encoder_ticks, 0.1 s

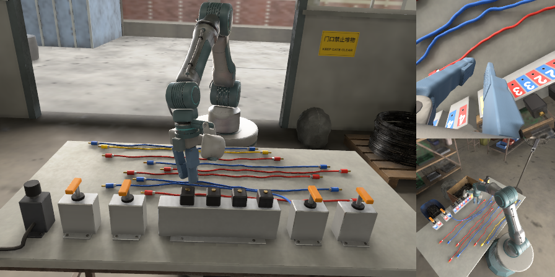R joints 16 32 93 11 51 22, 616 -128 884, 12 12 -99, 70 69 17, 22. Torso joints 62. Base. Camera 1417 -108 1369, -91 2 -40, 1 100 4
2230,2407,3111,2177,2625,2303,22,62,0,0,2048

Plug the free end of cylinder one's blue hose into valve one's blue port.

2298,2401,3127,2192,2602,2313,22,62,0,0,2048
